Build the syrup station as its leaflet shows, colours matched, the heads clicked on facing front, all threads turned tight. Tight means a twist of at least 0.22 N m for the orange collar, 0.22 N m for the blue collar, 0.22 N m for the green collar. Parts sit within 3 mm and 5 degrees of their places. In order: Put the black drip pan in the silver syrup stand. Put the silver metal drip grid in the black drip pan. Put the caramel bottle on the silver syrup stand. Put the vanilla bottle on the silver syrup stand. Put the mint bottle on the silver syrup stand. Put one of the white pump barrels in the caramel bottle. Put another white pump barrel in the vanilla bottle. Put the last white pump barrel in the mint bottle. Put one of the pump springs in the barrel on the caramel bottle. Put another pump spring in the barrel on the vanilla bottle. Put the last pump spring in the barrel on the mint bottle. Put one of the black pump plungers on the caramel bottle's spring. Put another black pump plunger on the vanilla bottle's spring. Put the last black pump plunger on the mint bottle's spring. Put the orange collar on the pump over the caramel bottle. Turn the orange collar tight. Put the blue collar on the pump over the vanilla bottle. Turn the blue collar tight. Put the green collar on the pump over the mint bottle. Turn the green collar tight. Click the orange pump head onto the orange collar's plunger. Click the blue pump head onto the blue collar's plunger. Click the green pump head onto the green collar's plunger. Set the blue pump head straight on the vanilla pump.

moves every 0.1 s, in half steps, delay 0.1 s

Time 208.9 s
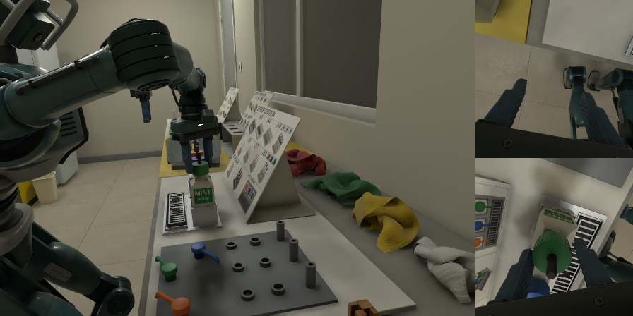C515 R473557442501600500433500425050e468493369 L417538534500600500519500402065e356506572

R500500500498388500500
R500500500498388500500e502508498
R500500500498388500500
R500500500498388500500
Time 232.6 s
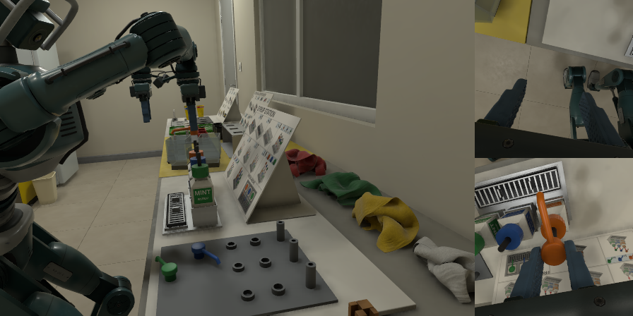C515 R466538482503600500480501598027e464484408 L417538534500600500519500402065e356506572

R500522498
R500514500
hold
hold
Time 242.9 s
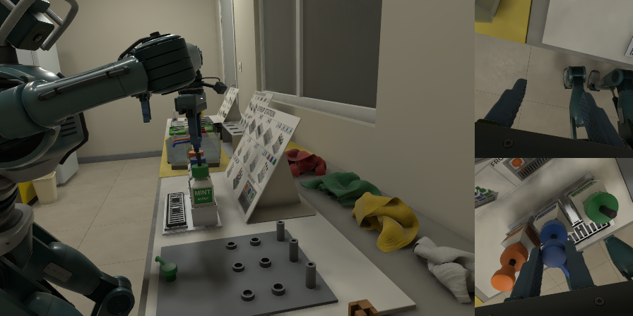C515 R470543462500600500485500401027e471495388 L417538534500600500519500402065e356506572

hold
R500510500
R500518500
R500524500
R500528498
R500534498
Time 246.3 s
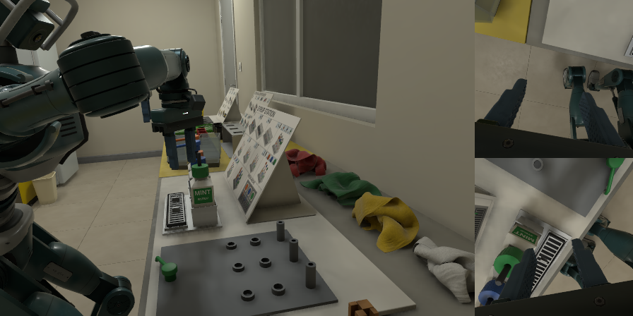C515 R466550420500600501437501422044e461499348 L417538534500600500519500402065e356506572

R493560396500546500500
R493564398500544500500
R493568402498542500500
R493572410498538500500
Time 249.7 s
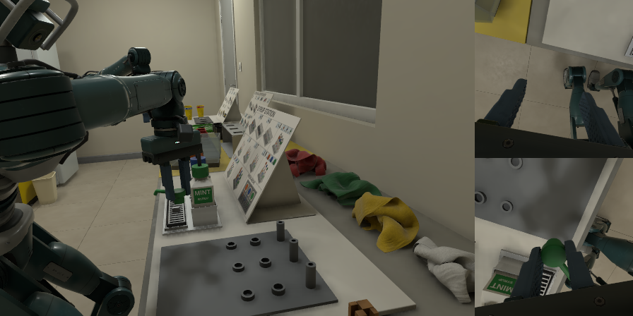C515 R467557405500600500430500428027e450506333 L417538534500600500519500402065e356506572

R517436601500446500500
R517438601500452500500
R517442601500456500500
R514452586500464500500
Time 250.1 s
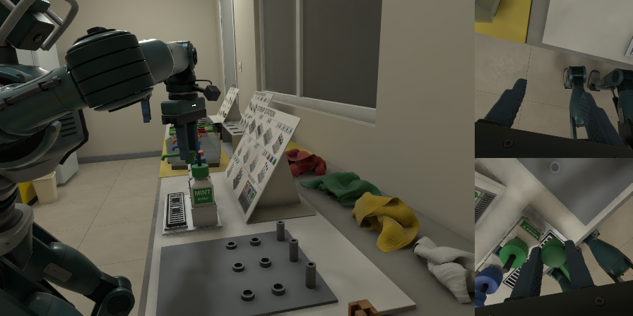C515 R471543427500600499465499406027e463497354 L417538534500600500519500402065e356506572

R510464566502476500500
R507478540502488498500
R504492516
hold
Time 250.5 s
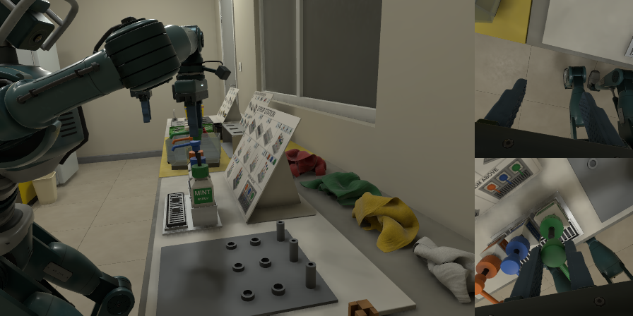C515 R473534442500600500484500401027e467492369 L417538534500600500519500402065e356506572

hold
hold
hold
R498522500500496500500
R496540500500494500500
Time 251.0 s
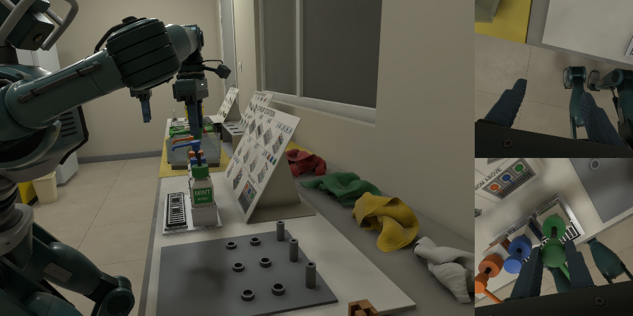C515 R473534442500600500484500401027e467492369 L417538534500600500519500402065e356506572

R498540500e502512496
R498532500
R500522500
R500514500
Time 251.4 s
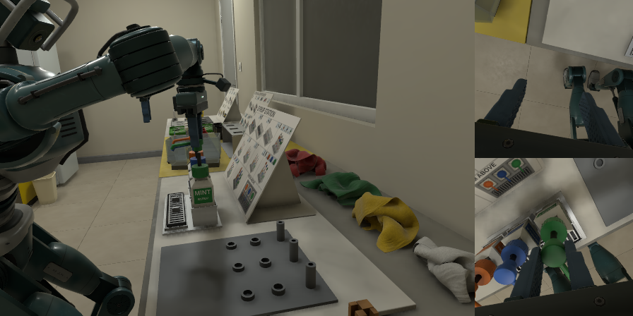C515 R473542442501600500487500401027e468495368 L417538534500600500519500402065e356506572

R500506500
hold
hold
R500510500
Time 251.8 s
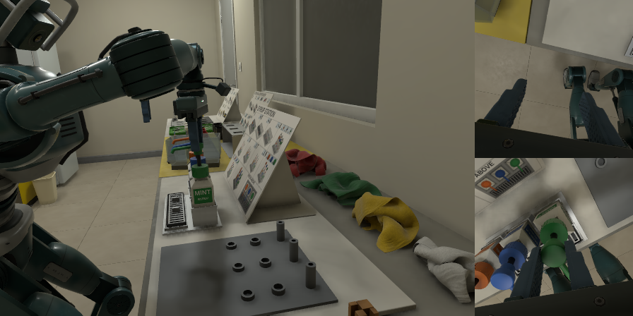C515 R473544442501600500487500401027e468496368 L417538534500600500519500402065e356506572

R500518500
R500524500
R500530498
R498536498
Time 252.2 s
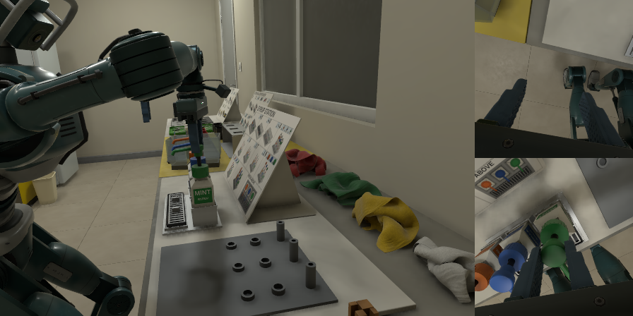C515 R473545442501600500487501401027e468496368 L417538534500600500519500402065e356506572

R498540498
R500540498498498504500
hold
hold
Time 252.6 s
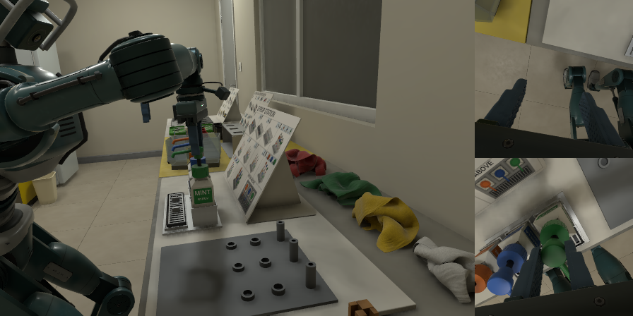C515 R473546442502600501487501401027e469497368 L416538534500600500519500402065e356506572

hold
R500516498
R500502498
R500500498
hold
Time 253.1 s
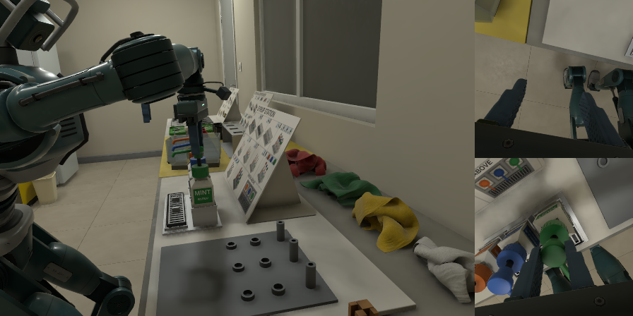C515 R473546442500600500487500401027e469497368 L417538534500600500519500402065e356506572

hold
R500502500
R500504500
R500504500500500500513
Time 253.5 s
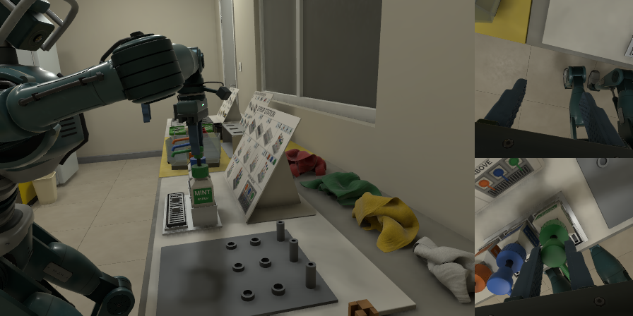C515 R473546442500600500487500401027e469497368 L417538534500600500519500402065e356506572

hold
hold
hold
R500496500
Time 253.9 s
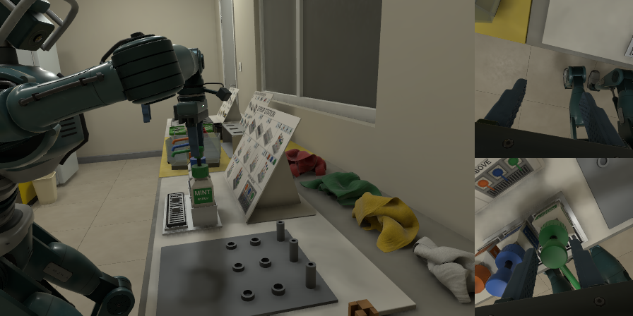C515 R473547442500600500487500401040e469498368 L417538534500600500519500402065e356506572

R500482500
R498468508500502500504
R489462548
R480466585500502500500e508468586
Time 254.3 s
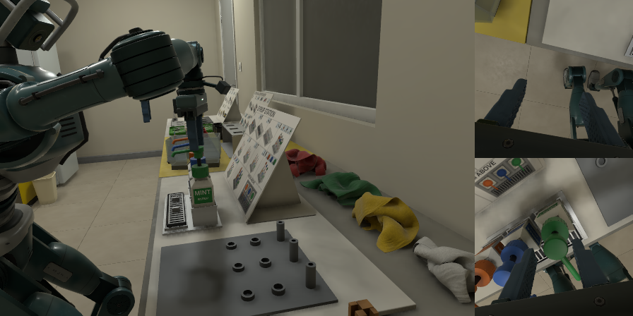C515 R472542444500600500486500401044e468496369 L417538534500600500519500402065e356506572

R477480591500502500500e504472586
R480496571
R491502540500502500500
hold
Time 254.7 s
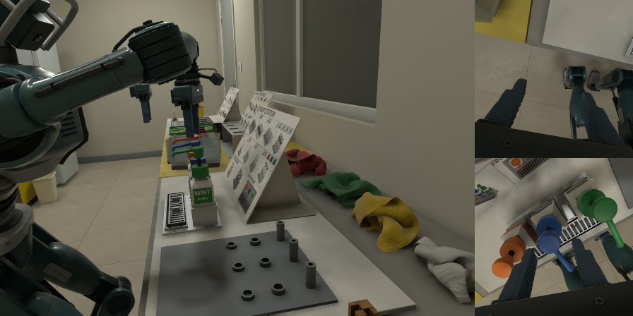C515 R468538461500600500485500401044e469491386 L417538534500600500519500402065e356506572

R500500500
hold
R500502500
R502516498502500496500
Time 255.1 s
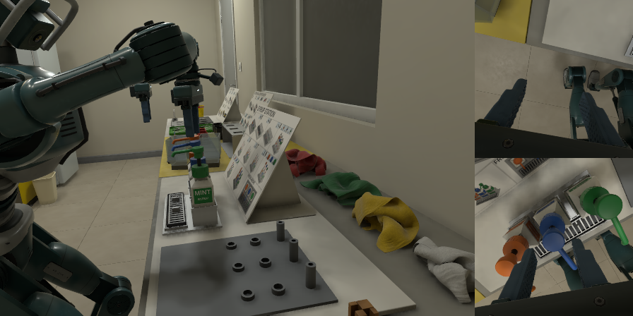C515 R468538462500600500485500401044e469491388 L417538534500600500519500402065e356506572

R506528496502500492500
R504534496502500494500
R500532500
R500520500
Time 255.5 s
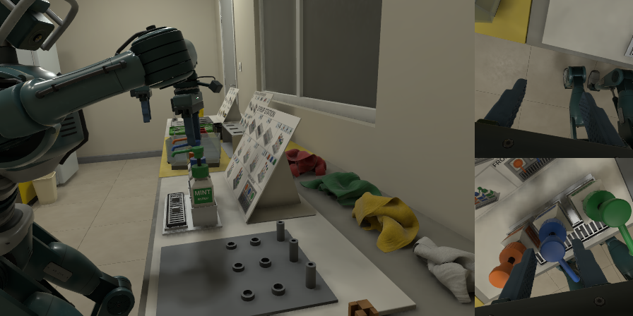C515 R469544461504600501485502401044e470493387 L417538534500600500519500402065e356506572

hold
hold
R500500500500500500477
hold
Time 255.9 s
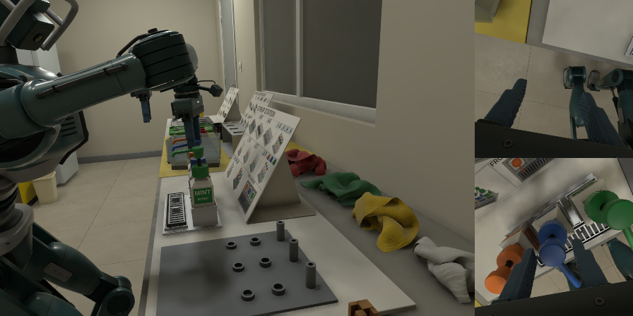C515 R469546461504600501485502401042e470494387 L417538534500600500519500402065e356506572

hold
hold
hold
R502500500498500504500
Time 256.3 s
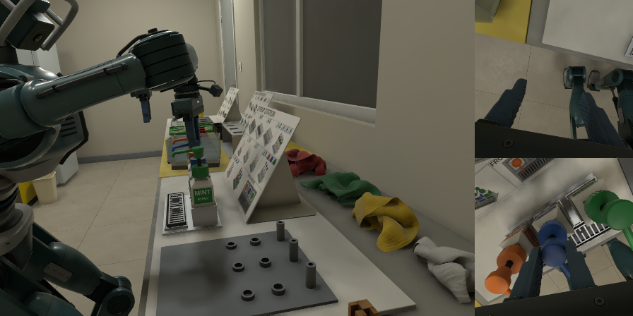C515 R469546461504600501485502401028e470494387 L417538534500600500519500402065e356506572

R504500502498500508500
R502500502500498508490
R502500500
R500500500500500500500
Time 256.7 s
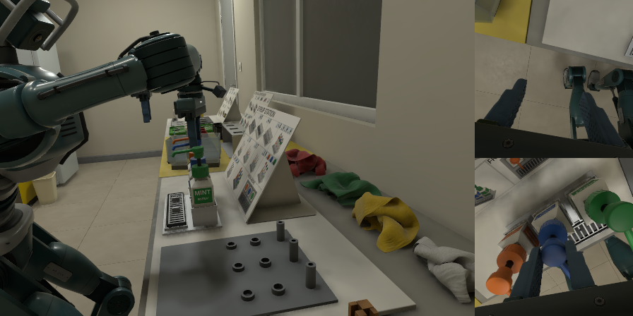C515 R469546461500600500485500401027e471495387 L417538534500600500519500402065e356506572

R500500500
hold
hold
hold
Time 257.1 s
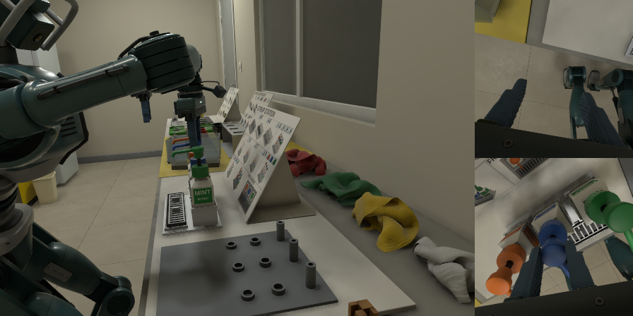C515 R469546461500600500485500401027e471495387 L417538534500600500519500402065e356506572

R500500500500500500513
hold
hold
hold
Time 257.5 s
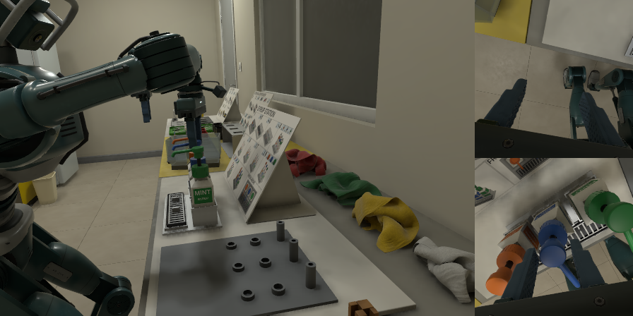C515 R469546461500600500485500401040e471495387 L417538534500600500519500402065e356506572

R500490500
R500474500
R503458480500500500530
R506450442
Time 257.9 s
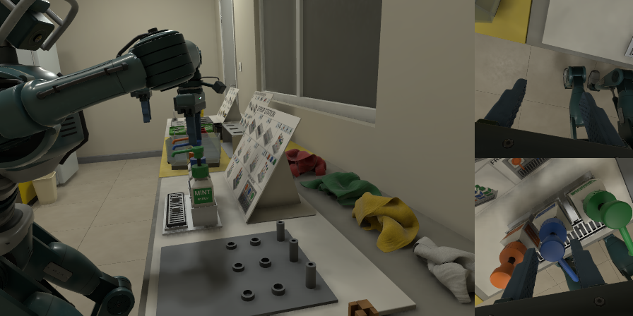C515 R469542461500600500485500401040e470494387 L417538534500600500519500402065e356506572

R509452406
R511462386500502500500
R511470380e471500389
R510476376498500500500e463504393
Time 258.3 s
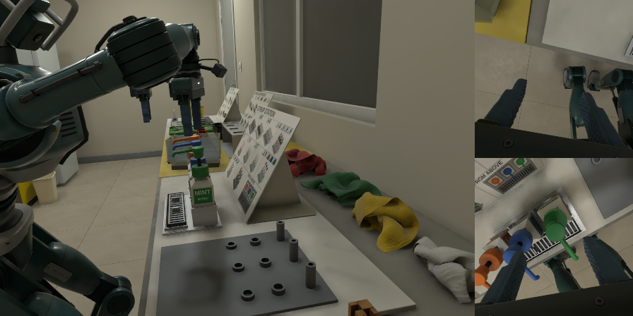C515 R471532440500600501485501401070e468492370 L417538534500600500519500402065e356506572

R510480376e457514395
R512484378e453524403
R509488392e454524421
R506492418e462518443
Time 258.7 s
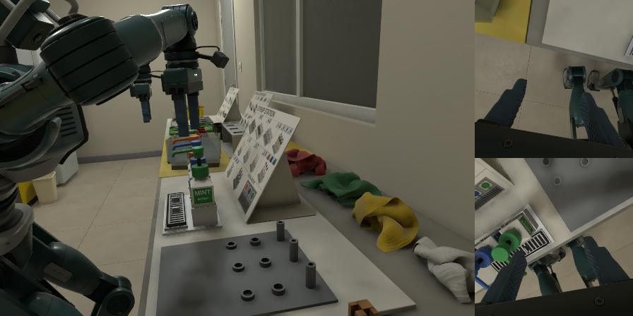C515 R473528414500600501485501401070e458495346 L417538534500600500519500402065e356506572

R505494450498500500500
R503498478
hold
hold
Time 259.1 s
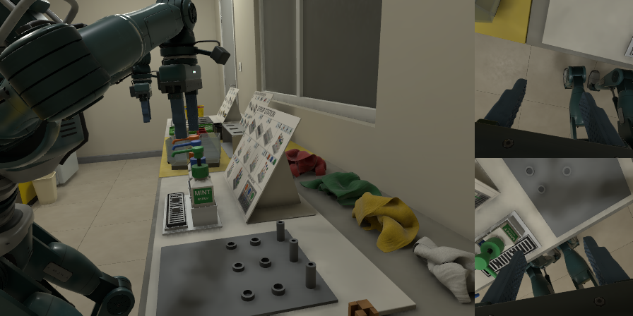C515 R474527404500600501485501401070e452498337 L417538534500600500519500402065e356506572

hold
hold
hold
hold
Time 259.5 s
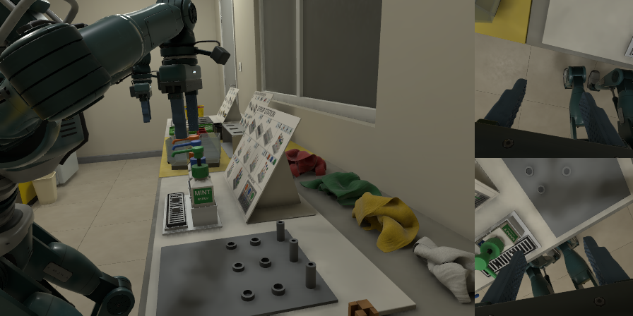C515 R474527405500600500485500401070e452498338 L417538534500600500519500402065e356506572

hold
hold
hold
hold
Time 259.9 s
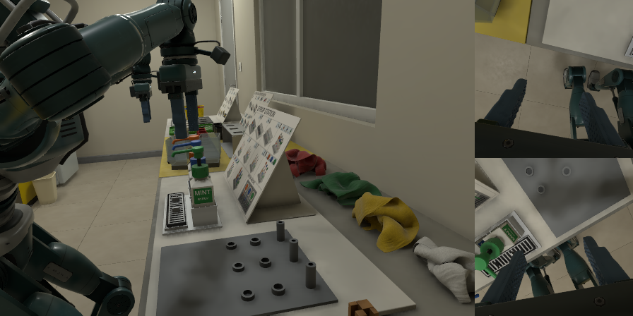C515 R474527405500600500485500401070e452498338 L417538534500600500519500402065e356506572

done
